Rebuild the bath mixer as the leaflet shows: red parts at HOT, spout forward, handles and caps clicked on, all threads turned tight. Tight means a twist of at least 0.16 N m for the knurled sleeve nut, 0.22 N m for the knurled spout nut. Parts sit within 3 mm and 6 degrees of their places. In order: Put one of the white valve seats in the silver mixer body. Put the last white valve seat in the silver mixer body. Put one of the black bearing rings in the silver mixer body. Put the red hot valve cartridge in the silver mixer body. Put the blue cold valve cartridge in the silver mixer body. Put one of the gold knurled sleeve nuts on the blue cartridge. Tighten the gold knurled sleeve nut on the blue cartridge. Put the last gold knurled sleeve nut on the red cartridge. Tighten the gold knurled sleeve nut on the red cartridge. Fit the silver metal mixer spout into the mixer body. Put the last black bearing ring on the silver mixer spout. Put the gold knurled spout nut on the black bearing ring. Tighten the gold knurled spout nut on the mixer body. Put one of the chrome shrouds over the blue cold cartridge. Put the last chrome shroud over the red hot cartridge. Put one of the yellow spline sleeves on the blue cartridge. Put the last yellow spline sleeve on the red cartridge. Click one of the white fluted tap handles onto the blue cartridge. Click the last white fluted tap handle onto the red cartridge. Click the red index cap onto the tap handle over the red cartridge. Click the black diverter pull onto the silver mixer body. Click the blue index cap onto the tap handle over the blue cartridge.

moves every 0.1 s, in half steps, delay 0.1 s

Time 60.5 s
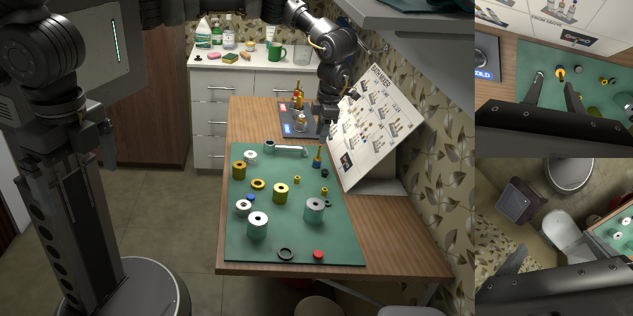C535 R444591355500600500545500590110e403495315 L572644483500600500499500400042e532552523

L499504484
hold
hold
hold
hold
hold
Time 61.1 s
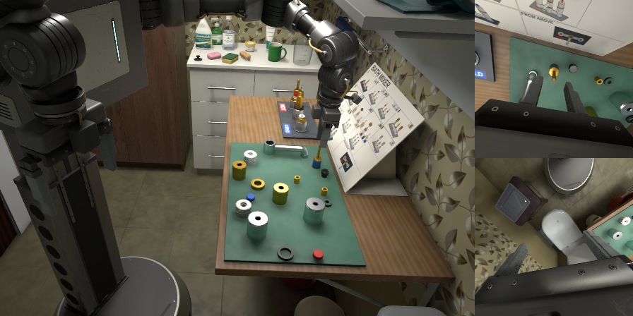C535 R444591355500600500545500590110e403495315 L572645480500600500499500400042e532553519

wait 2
L500516500
L500534500
L500554500
L500562500
L499560502
L500550500e499524488
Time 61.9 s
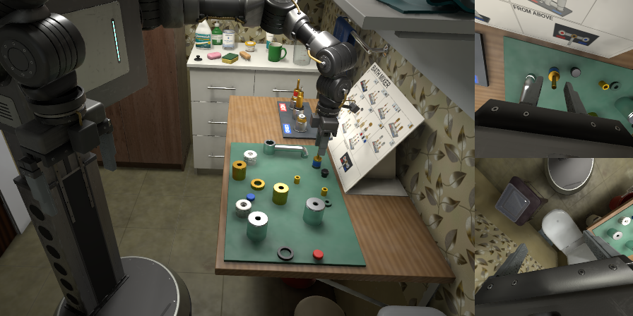C535 R444591355500600500545500590110e403495315 L572654480499600500499500400042e533559517

L500534500
L500520500
hold
hold
L500500500
